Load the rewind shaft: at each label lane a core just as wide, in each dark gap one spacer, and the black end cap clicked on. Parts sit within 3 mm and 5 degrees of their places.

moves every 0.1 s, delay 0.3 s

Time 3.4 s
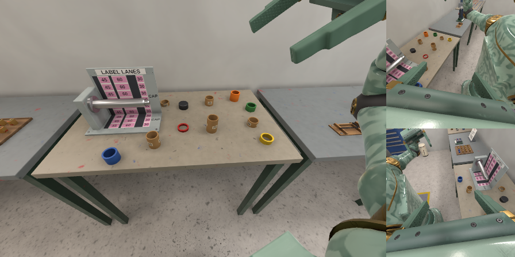C543 R523508306419558497489490599110e600540309 L437520264574551544538522410110e365551213

hold
B501502498
B504506493
B508511486
R499500500 B512517478
R499500500 L499500500 B515523472
B519528466
B522532460
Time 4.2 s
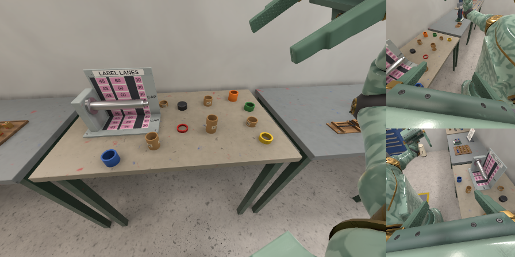C543 R523508306419558497489490599110e600540310 L437520264574551544538522410110e366551212

B525536455
B528539451
B529541449
B530542447
B531543446
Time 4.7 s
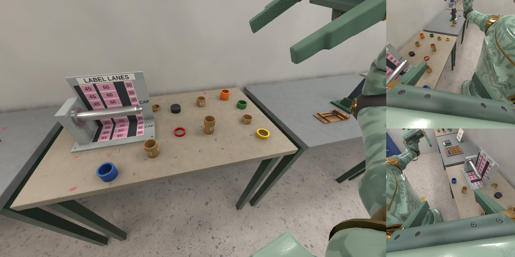C543 R523508305419558497489490599110e600540311 L437520264574551544538522410110e368551210

B531542447
B529541448
B528540450
B526538453
B524534458
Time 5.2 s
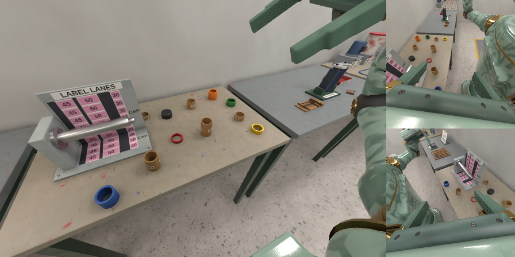C543 R523508305419558497489490599110e601540311 L437520264574551544538522410110e368551210

B521530463
B518525468
B514520474
B510515481
B506510489
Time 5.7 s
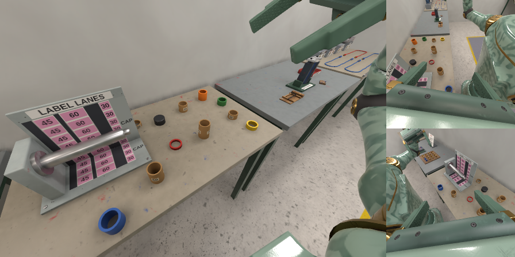C543 R523508305419558497489490599110e601540310 L437520264574551544538521410110e367551211

hold
hold
hold
hold
hold
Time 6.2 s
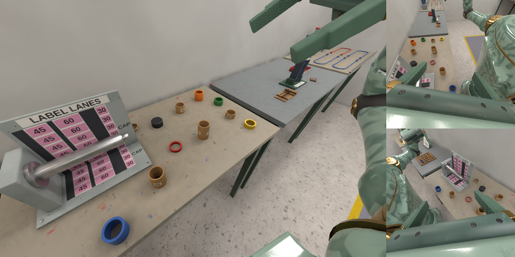C543 R523508305419558497489490599110e600540309 L437520264574551544538522410110e366551213

R505510506499501500500
R510520512498504500495
R514528517496508500500
R516531521494513499495
R515533522492516498500e518522477
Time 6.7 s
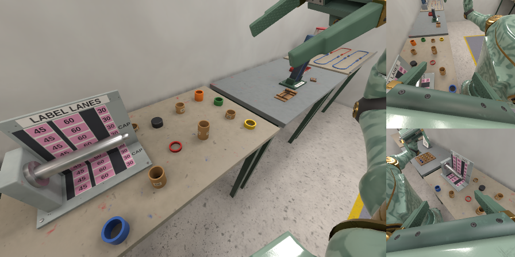C543 R525511307419558497490491599108e602542308 L437520264574551544538522410110e366551213

R514531522492517498495e510523483
R512531523492518498500
R510530523492518497495
R508529523493518497500
R507529524493518497495
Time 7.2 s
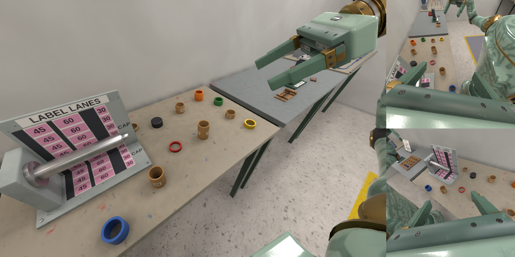C543 R532527318421560510515503599095e611554297 L437519263574551544538522410110e365551213

R505528524493518496500
R504527524493518496495
R504526524494518496500
R503525523494518496496
R503525523494518496500e499499501
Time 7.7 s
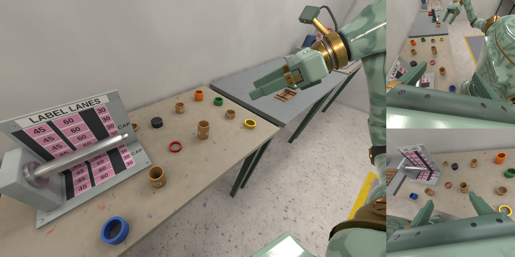C543 R536543331430567527547514587080e613562291 L437519263574551544538522410110e365551213

R502525523494518496500e498498503
R503524522494518495500e498496505
R505523521494517495500
R507524521494517495500
R509524520494518495500
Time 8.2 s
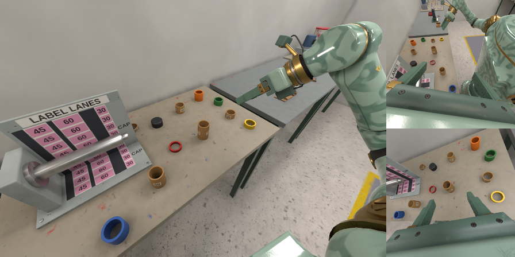C543 R538557344447575539574519565076e613562291 L437520264574551544538522410110e365551213

R510523518494518495500
R512522517494517495500
R514522516494517494500
R515521515494517494500
R516520514494517494500e496494507
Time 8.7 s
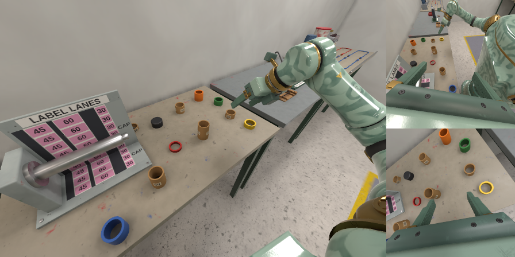C543 R542570355468584543592517536076e611560294 L437520264574551544538522410110e365551213

R517520512494517494500e498491506
R519519511495517494500e498491506
R519518511495516494500e497493506
R520518511495514494500e498492505
R520518512496512495500e498494504
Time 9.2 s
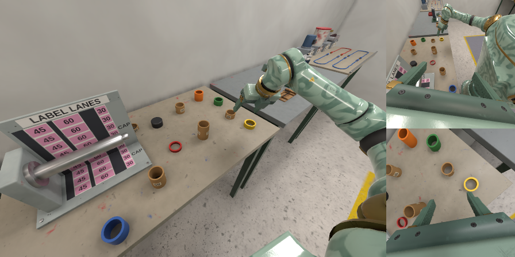C543 R551582362491591540600509504076e609558298 L437520264574551544538522410110e365551213

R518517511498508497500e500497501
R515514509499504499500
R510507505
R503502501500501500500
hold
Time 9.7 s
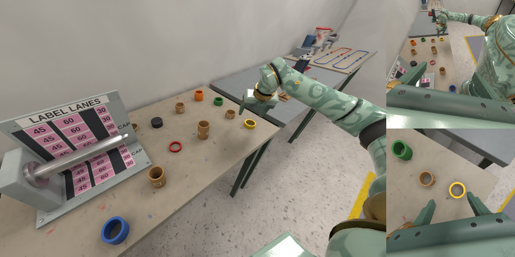C543 R562591368506594534598500482076e608554300 L437520263574551544538522410110e365551213

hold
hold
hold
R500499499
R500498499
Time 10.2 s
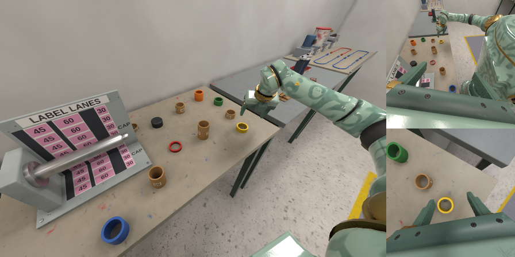C543 R563593369507594533598500481076e608555300 L437520264574551544538522410110e365551213

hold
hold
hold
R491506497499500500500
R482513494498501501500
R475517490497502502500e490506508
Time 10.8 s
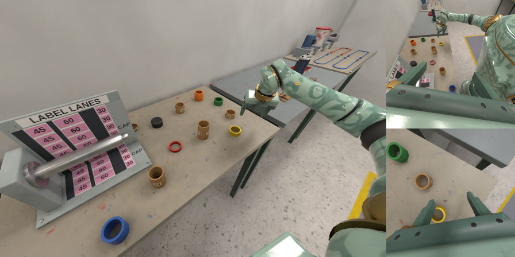C543 R563592369507594533598500481076e608554300 L437520264574551544538522410110e365551213

R473518487497502502500e490503508
R475518486498502501500e491503507
R478517486499502500500e492503506
R485517489500502499500e494502505
R491516491500502499500e496503502
